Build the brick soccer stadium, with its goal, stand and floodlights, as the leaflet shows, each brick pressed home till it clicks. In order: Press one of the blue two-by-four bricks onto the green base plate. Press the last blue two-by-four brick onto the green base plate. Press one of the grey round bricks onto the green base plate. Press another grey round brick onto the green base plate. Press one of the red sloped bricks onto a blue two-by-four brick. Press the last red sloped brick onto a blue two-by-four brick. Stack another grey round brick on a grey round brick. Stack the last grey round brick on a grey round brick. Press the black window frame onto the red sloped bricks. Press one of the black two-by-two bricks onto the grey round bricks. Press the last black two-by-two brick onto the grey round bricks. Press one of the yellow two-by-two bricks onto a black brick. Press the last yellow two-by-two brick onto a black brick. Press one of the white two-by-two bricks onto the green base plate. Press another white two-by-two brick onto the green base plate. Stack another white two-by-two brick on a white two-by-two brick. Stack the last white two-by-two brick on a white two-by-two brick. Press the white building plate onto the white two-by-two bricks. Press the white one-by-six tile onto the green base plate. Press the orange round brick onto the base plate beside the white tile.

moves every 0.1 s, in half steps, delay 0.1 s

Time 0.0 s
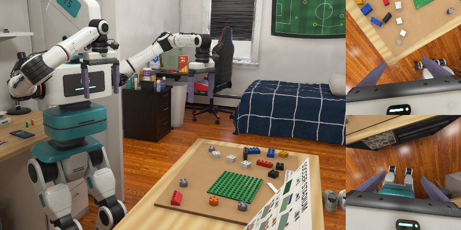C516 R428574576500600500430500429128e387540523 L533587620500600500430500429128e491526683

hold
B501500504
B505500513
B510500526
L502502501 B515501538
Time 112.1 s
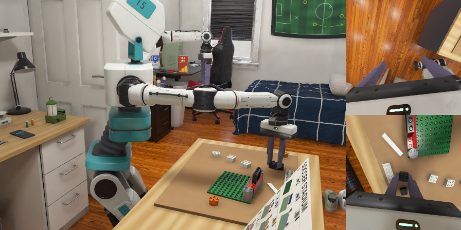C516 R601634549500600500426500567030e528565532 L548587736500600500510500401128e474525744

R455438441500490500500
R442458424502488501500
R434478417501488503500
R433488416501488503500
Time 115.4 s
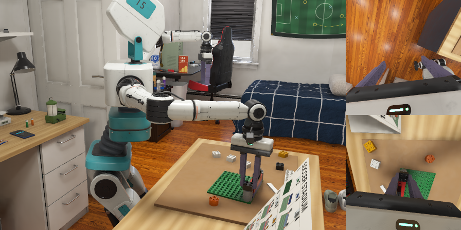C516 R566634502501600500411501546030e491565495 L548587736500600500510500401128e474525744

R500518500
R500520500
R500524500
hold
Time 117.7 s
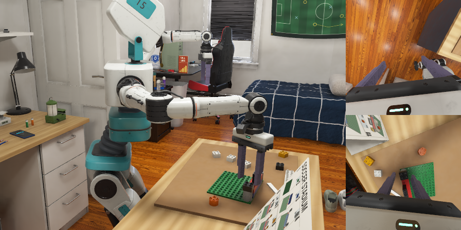C516 R565628501500600500434500575055e490564494 L548587736500600500510500401128e474525744

R495490492500552500500
R495490492500552500500
R495490490500552500500
R495492490500552500500
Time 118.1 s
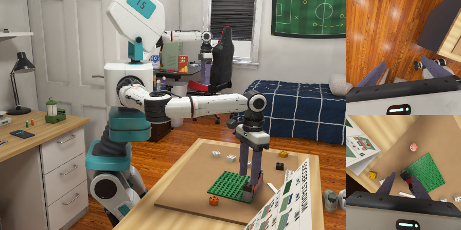C516 R564626498500600500473500596058e489564494 L548587736500600500510500401128e474525744

R495492490500552500500e498492499
R496492488500552500500
R496490488500552500500
R495492490500552500500
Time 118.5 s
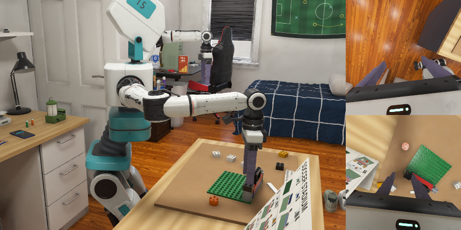C516 R563624496500600500512500599058e488563494 L548587736500600500510500401128e474525744

R495492490500552500500
R495492490500552500500
R495490490500552500500
R495492490500550500500
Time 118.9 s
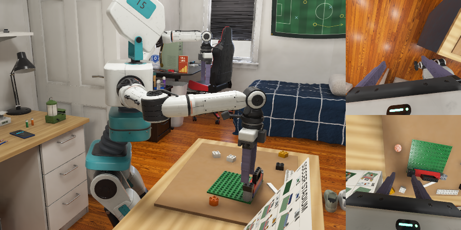C516 R562622494500600500550500587058e487563493 L548587736500600500510500401128e474525744

R496496492500530500500
R499500497499510502500
R500500500
hold
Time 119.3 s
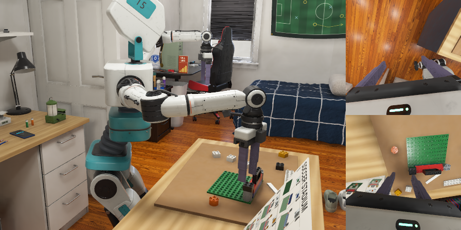C516 R561621492500600500565500576058e487563493 L548587736500600500510500401128e474525744

hold
B500500502
B500500504
B500500506
B500500508
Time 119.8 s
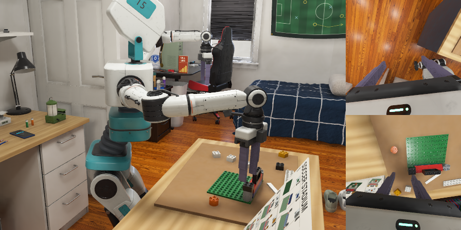C516 R562621493500600500565500576058e488563493 L548587736500600500511500401128e473525744

B500500510
B500500512
B500500513
B500500515
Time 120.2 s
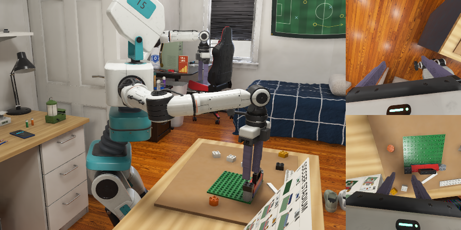C516 R565621496500600500563500578058e492563495 L545587739500600500513500401128e469525745

B500500516
B500500517
B500500517
B500500517
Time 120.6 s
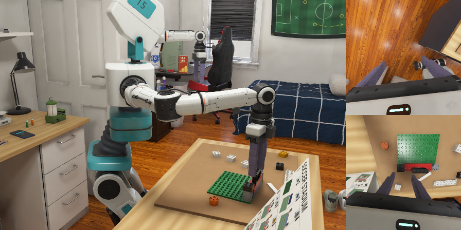C516 R572621503500600500559500581058e498563497 L539587744500600500519500402128e463525746

B500500516
B500500515
B500500514
B500500513
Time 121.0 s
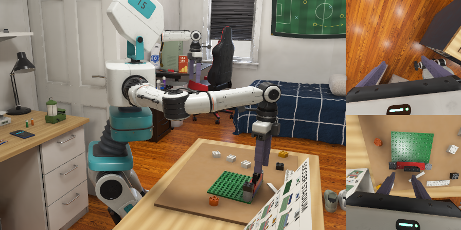C516 R577621509500600500555500583058e504563501 L533587749500600500523500403128e457525747

B500500511
B500500509
B500500507
B500500505
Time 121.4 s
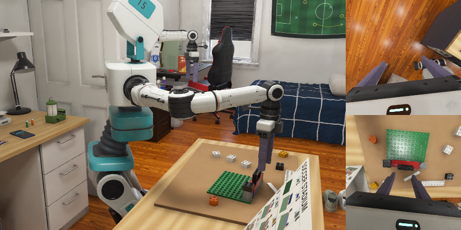C516 R582621515500600500552500586058e508563503 L528587752500600500527500404128e453525748

hold
hold
B500500502
B500500504
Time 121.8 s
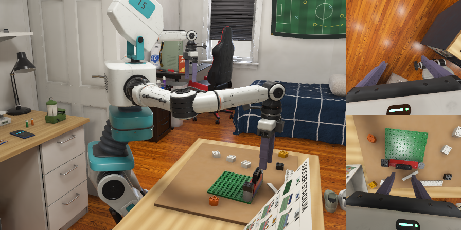C516 R582621516500600500551500586058e509563503 L527587753500600500528500404128e452525748

B500500505
B500500507
B500500509
B500500510
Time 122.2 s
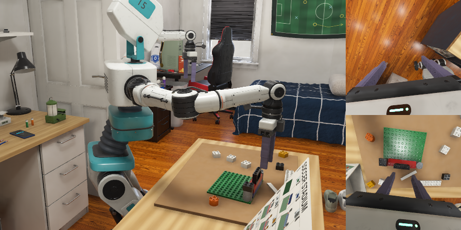C516 R584621518500600500550500587058e511563504 L525587754500600500529500404128e450525748

B500500511
B500500512
B500500514
B500500515
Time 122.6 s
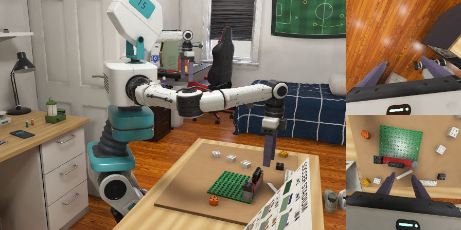C516 R588621523500600500547500588058e515563507 L521587757500600500532500405128e446525748

B500500516
B500500516
B500500517
B500500517
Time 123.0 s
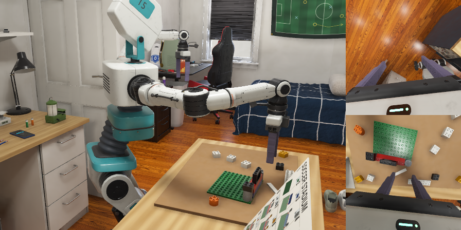C516 R592621530500600500542500591058e521563511 L514587761500600500537500407128e440525748

B500500517
B500500517
B500500518
B500500517
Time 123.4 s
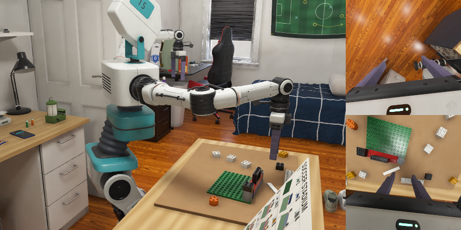C516 R597621538500600500538500593058e526563515 L507587765500600500542500409128e433525748

B500500517
B500500516
B500500515
B500500514
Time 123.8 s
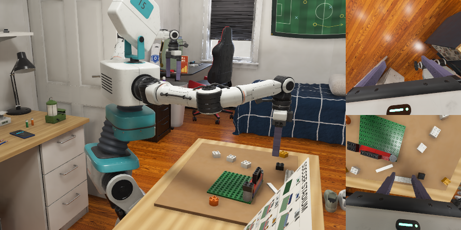C516 R601621546500600500533500594058e532563520 L499587768500600500546500411128e427525748

B500500513
B500500512
B500500511
B500500510
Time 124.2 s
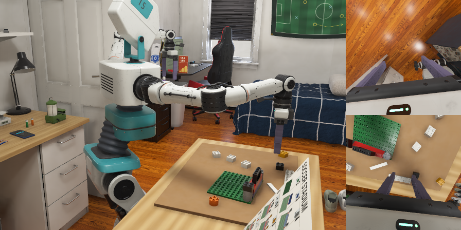C516 R604621552500600500529500596058e536563524 L494587770500600500549500413128e422525747

B500500508
B500500506
B500500504
B500500503
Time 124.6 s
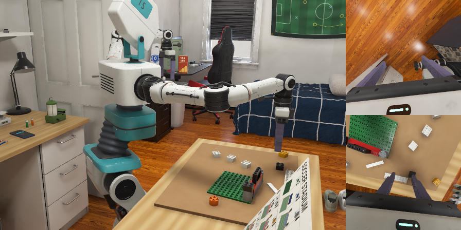C516 R606621557500600500526500596058e538563526 L490587772500600500552500415128e419525747

B500500502
B500500510
B500500525
R501498504 L497500501 B500500538
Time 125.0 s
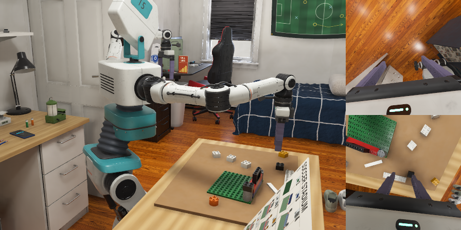C516 R607621559500600500525500597058e540563527 L488587772500600500553500415128e417525746

R501498504 B500500539
B500500528
hold
R499502496 L503500499
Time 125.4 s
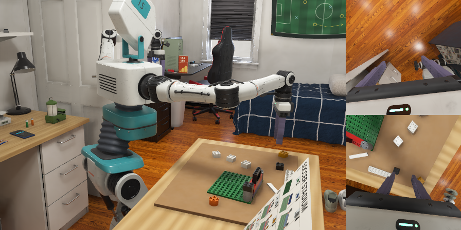C516 R613621578500600500515500599058e550563539 L471587777500600500562500421128e404525743

L503500499
hold
hold
hold
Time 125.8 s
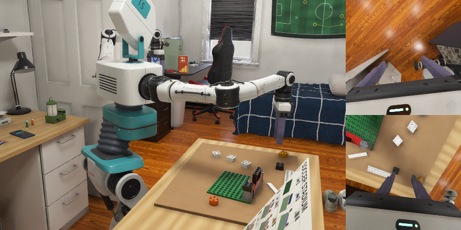C516 R613621577500600500515500599058e549563538 L472587776500600500562500421128e404525743

R502516488500506500500
R505532474500514500500
R505544463500520500500
R505550462500522500500
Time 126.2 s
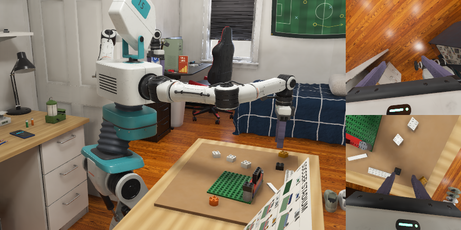C516 R613625574500600500522500598058e549564537 L472587776500600500562500421128e404525743

R505550468500520500500
R504546478500516500500
R502536488
R501524496
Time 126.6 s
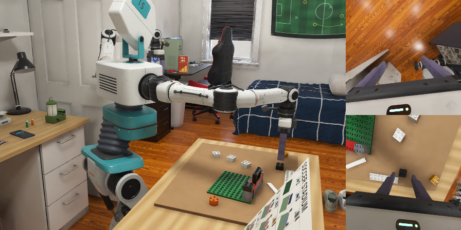C516 R614636568499600500535500594058e547566535 L472587776500600500562500421128e404525743

R500516500
R499508502
R499504502
R500502500500502500500
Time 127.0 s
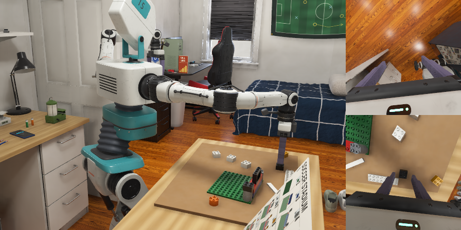C516 R614639568499600500534500594058e547567535 L472587776500600500562500421128e404525743

hold
hold
R500510500
R501522498501500498490
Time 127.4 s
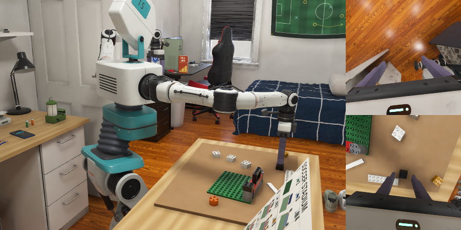C516 R614639568499600500535500594058e547567535 L472587776500600500562500421128e404525743

R499528497
R501526498500502500500
R500520500
R499514502
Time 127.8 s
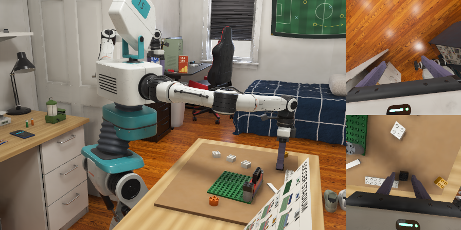C516 R614645567500600500536500593050e547568535 L472587776500600500562500421128e404525743

hold
R500502500
R501500498500500500460
R500500500500500500460
